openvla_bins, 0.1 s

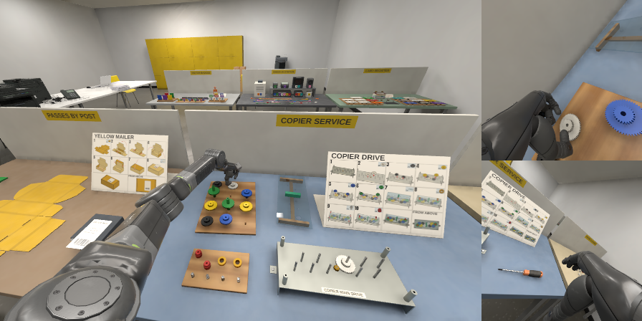R 577 335 169, 26 59 77, 51 -76 40, 96, tips 15 -12 123, 21 106 124, 4 106 125, -13 107 122, -28 104 102. L -42 109 910, 2 86 52, -47 47 -75, 18, tips 17 -24 107, 17 -70 108, 6 -43 74, -10 -40 66, -22 -39 60. Base. Head 38 30. Camera 609, -2 -85 -52

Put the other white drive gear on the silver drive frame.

128 128 128 128 128 128 255 128 128 128 128 128 128 128 128 128 128 128 128 128 128 128 128 129 129 128 128 128 48 128 128 128 128 128 128 128 128 128 128 128 128 128 128 128 128 128 128 128 128
